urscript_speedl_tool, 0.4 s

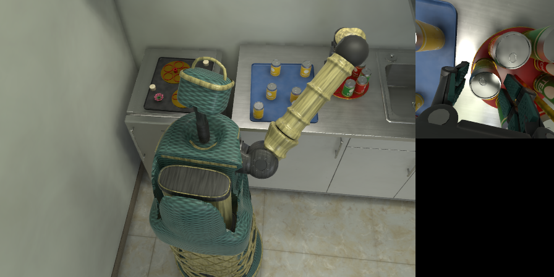R 551 1502 1387, 0 100 0, 98 0 -21, 66. Base. Camera 1602, -6 83 55, 100 8 0

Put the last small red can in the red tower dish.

speedl(in_tool([0.001, 0.001, -0.056, 0.00, 0.00, 0.00]), a=5)
rq_move(106)
set_base([0.000, 0.000, 0.000])
